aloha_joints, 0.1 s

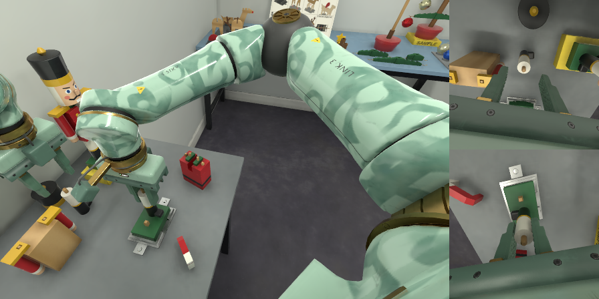R joints 111 24 -105 104 -113 90 -76, 481 -71 96, -2 1 -100, 79 61 0, 24. L joints 95 10 -74 64 118 -124 -54, 614 63 131, 0 1 -100, 52 -86 -1, 51. Torso joints 216. Base. Camera 185 -50 499, 54 -43 -72, -62 -78 0
[1.651, 0.173, -1.285, 1.124, 2.059, -2.165, -0.938, 0.46, 1.931, 0.421, -1.836, 1.820, -1.966, 1.577, -1.320, 0.22, 0.216, 0.000, 0.000, 0.000]

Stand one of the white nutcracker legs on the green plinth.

[1.651, 0.172, -1.285, 1.123, 2.058, -2.164, -0.939, 0.46, 1.920, 0.419, -1.842, 1.819, -1.975, 1.567, -1.313, 0.12, 0.216, 0.000, 0.000, 0.000]
